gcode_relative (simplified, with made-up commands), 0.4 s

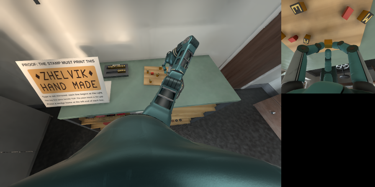R 563 -264 66, -17 7 -98, -78 -61 9, 15, tips 0 -19 152, 17 10 152, -7 4 147. Base. Camera 97 -8 599, 50 -5 -86, -11 -99 0

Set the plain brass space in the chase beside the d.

G91 G1 X42.8 Y22.3 Z13.8 A-10.2 B-7.9 C21.4 S0.0
M100 (thumb) 0.0 3.0 -2.0
M100 (index) -3.8 -1.9 -2.7
M100 (middle) 4.2 -2.0 -2.7
